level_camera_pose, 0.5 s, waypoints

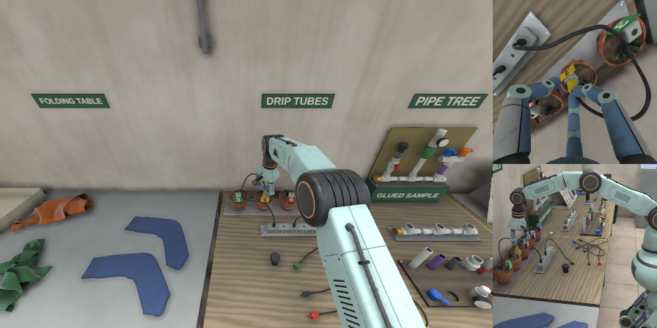R 86 572 617, -5 99 14, -31 -14 94, 16, tips 0 -33 147, 5 2 144, -9 3 146. Base. Camera 1550, 0 57 82, 100 0 0
R522643404495599514469486594016t500500500i500500500m500500500 B500500500

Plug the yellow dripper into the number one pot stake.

R522642404495599513468486594013t500511500i504503503m501502501
